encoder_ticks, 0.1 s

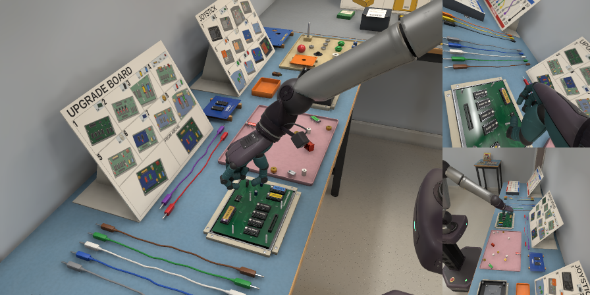R joints -31 20 -23 108 53 29 -67, 527 163 64, -1 0 -100, 80 60 0, 15, tips 17 26 107, 17 68 108, 7 44 74, -10 40 66, -21 39 59. Torso joints 596. Base. Camera 276 859 693, 33 -75 -57, -92 -39 -3
1695,2279,1789,3276,2651,2374,1287,15,17,26,107,17,68,108,7,44,74,-10,40,66,-21,39,59,596,0,0,2048

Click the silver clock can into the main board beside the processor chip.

1787,2281,1833,3259,2681,2482,1105,15,17,26,107,17,68,108,7,44,74,-10,40,66,-21,39,59,596,0,0,2048
